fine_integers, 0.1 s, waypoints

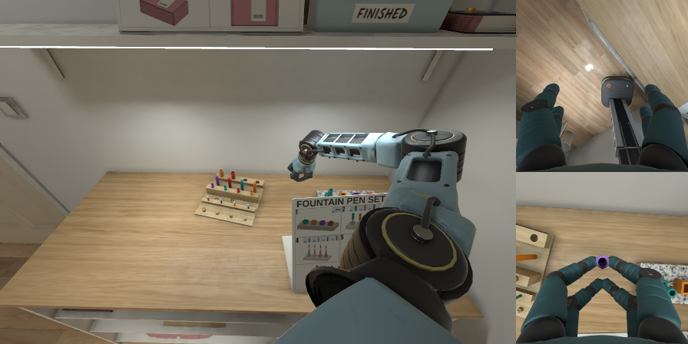R 417 -620 124, 26 -23 -94, -68 -74 0, 10, tips 19 -13 130, 19 14 130, -19 6 130, -19 -5 130. L 509 214 386, 0 0 -100, 0 -100 0, 112, tips 19 66 131, 19 -66 131, -19 -66 131, -19 66 131. Base. Head -46 41. Camera 112 -62 684, 52 -54 -66, -72 -70 0
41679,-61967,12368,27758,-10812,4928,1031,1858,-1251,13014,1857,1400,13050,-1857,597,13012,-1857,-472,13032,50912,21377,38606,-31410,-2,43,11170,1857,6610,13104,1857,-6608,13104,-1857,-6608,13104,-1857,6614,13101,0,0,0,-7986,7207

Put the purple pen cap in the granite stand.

34132,-66451,12779,24619,-15836,4337,0,1858,-116,12569,1857,-437,12267,-1857,-1084,12109,-1857,1262,12099,50874,21327,38635,-31416,-4,15,11170,1857,6610,13104,1857,-6608,13104,-1857,-6608,13104,-1857,6614,13101,33,39,2,-7812,7191
